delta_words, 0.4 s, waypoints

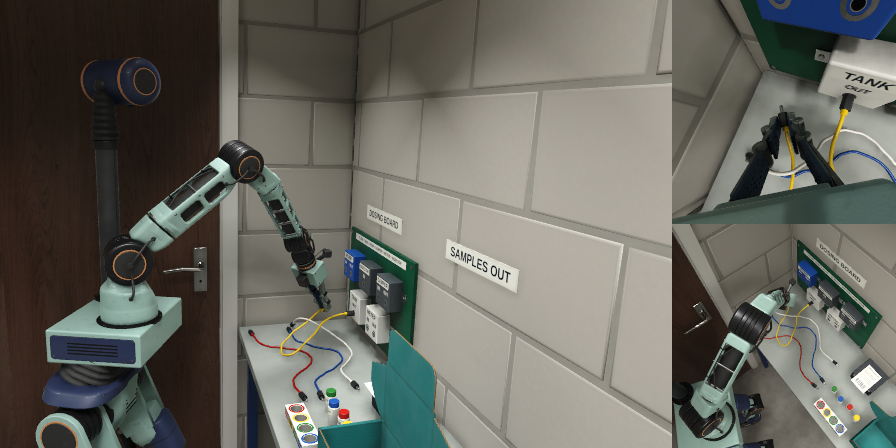R -19 592 1679, 31 86 41, 79 0 -61, 15. Base. Camera 700, 1 19 98, 100 -4 0

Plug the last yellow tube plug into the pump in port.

R left 8 up 78 near 38 tipnear 1 cw 16 close 15 B500500500
